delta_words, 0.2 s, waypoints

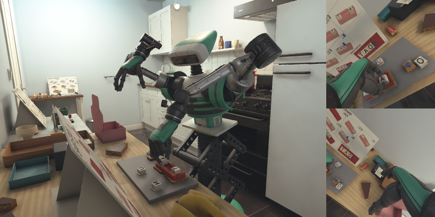R -137 81 929, 0 100 0, -81 0 -59, 96, tips 15 -12 123, 21 106 124, 4 106 125, -13 107 122, -28 104 102. L -12 315 712, 13 99 4, 86 -13 49, 8, tips 15 -31 124, 16 -62 125, 7 -45 63, -10 -43 56, -22 -42 51. Base. Camera 371, -1 19 98, 100 4 0

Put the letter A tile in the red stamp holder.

R down 1 L left 2 down 1 near 1 tipaway 0 close 8t502482494i503517494m500500500r500501500l500500500 B500500500
